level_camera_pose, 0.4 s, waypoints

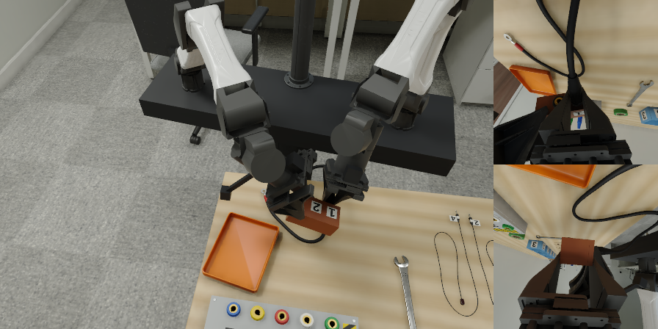R 82 631 412, 73 67 -15, 19 2 98, 50. L 152 663 449, -29 86 -42, 95 22 -22, 21. Camera 754, -3 77 64, 100 4 0
R521658353573567485519502598050 L538666362471586458595522478021

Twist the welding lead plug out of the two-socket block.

R520655353582555485517500598039 L539660362449578464586548482011
